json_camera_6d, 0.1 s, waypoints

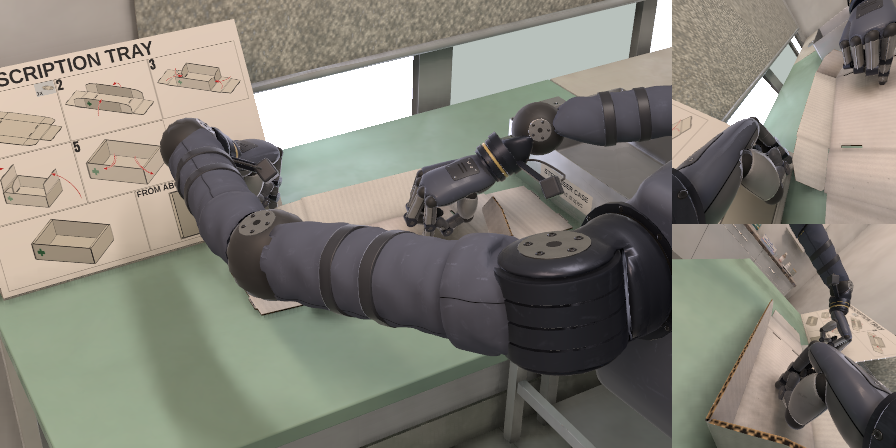R 128 23 1567, -31 77 56, -90 -5 -44, 0, tips 21 44 80, 18 46 124, 6 43 75, -10 40 66, -22 39 59. L -94 -30 1590, 15 69 71, -48 67 -56, 0, tips 21 -44 80, 17 -48 125, 6 -44 74, -10 -40 66, -22 -39 60. Base. Camera 882, -1 -84 -54
{"right": {"position": [0.128, 0.023, 1.567], "rotation": [0.312, 0.636, -0.706, -0.897, -0.048, -0.440], "gripper": 0.000, "thumb": [0.021, 0.044, 0.080], "index": [0.018, 0.046, 0.124], "middle": [0.006, 0.043, 0.075], "ring": [-0.010, 0.040, 0.066], "little": [-0.022, 0.039, 0.059]}, "left": {"position": [-0.094, -0.030, 1.590], "rotation": [0.862, 0.262, -0.434, -0.485, 0.675, -0.557], "gripper": 0.000, "thumb": [0.021, -0.044, 0.080], "index": [0.017, -0.048, 0.125], "middle": [0.006, -0.044, 0.074], "ring": [-0.010, -0.040, 0.066], "little": [-0.022, -0.039, 0.060]}, "base": [0.000, 0.000, 0.000]}

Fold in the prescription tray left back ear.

{"right": {"position": [0.129, 0.035, 1.575], "rotation": [0.316, 0.631, -0.709, -0.902, -0.033, -0.431], "gripper": 0.000, "thumb": [0.021, 0.044, 0.080], "index": [0.017, 0.049, 0.125], "middle": [0.006, 0.043, 0.075], "ring": [-0.010, 0.040, 0.066], "little": [-0.022, 0.039, 0.060]}, "left": {"position": [-0.078, -0.009, 1.557], "rotation": [0.860, 0.269, -0.435, -0.491, 0.670, -0.557], "gripper": 0.000, "thumb": [0.022, -0.045, 0.081], "index": [0.017, -0.047, 0.124], "middle": [0.006, -0.044, 0.074], "ring": [-0.010, -0.041, 0.066], "little": [-0.022, -0.038, 0.060]}, "base": [0.000, 0.000, 0.000]}
